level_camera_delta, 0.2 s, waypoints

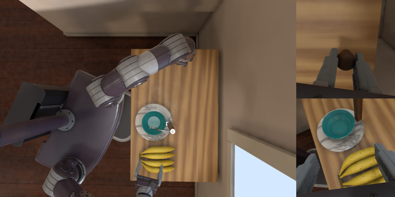R -23 1140 -328, 16 73 66, 97 2 -25, 94. L 143 1309 206, 0 100 0, 22 0 97, 28. Base. Camera 2172, -3 100 -1, 100 3 0

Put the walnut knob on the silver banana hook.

R500500500 L493462464500468500472 B500500500
